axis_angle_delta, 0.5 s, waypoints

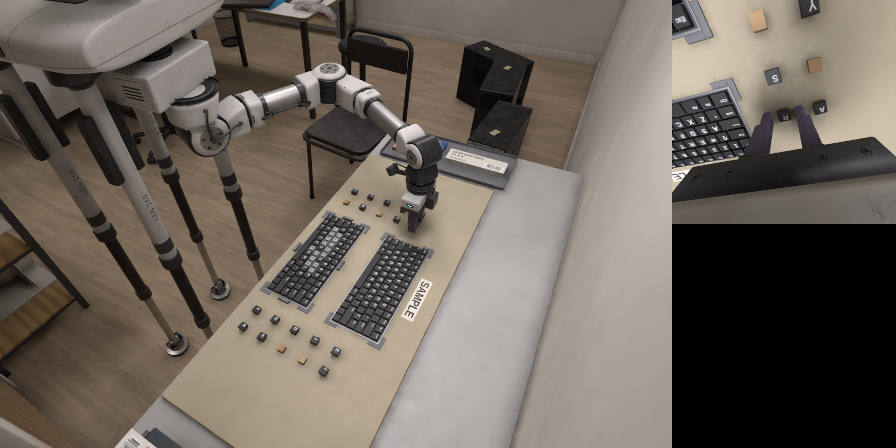R 753 126 30, 0 0 -100, 11 99 0, 32. Base. Camera 921 -640 807, -33 62 -71, 91 42 -5

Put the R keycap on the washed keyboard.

position: 0.0 0.0 0.0; gripper: 1.5
